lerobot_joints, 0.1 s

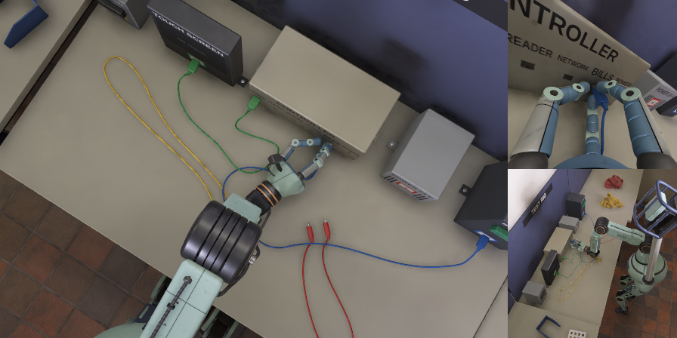R joints -2 63 109 18 -85 89, 628 -49 50, 96 -27 -7, -27 -96 0, 13, tips 0 -13 146, 12 8 147, -14 9 147. Torso joints 290. Base. Camera 391 -10 1184, 10 6 -99, 54 -84 0
{"j1.pos": -2.4, "j2.pos": 62.5, "j3.pos": 109.5, "j4.pos": 18.2, "j5.pos": -85.3, "j6.pos": 89.3, "grip.pos": 9, "thumb_x.pos": 0.0, "thumb_y.pos": -13.0, "thumb_z.pos": 146.5, "index_x.pos": 12.3, "index_y.pos": 8.1, "index_z.pos": 147.1, "middle_x.pos": -13.9, "middle_y.pos": 8.6, "middle_z.pos": 147.3, "t1.pos": 289.9, "forward.pos": 0.0, "left.pos": 0.0, "turn_left.pos": 0.0}

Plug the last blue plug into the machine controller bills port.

{"j1.pos": -2.1, "j2.pos": 62.5, "j3.pos": 109.4, "j4.pos": 17.9, "j5.pos": -85.1, "j6.pos": 89.3, "grip.pos": 0, "thumb_x.pos": 0.0, "thumb_y.pos": -4.2, "thumb_z.pos": 141.4, "index_x.pos": -1.1, "index_y.pos": -0.5, "index_z.pos": 139.0, "middle_x.pos": 1.3, "middle_y.pos": -1.1, "middle_z.pos": 138.2, "t1.pos": 289.9, "forward.pos": 0.1, "left.pos": 0.0, "turn_left.pos": 0.0}
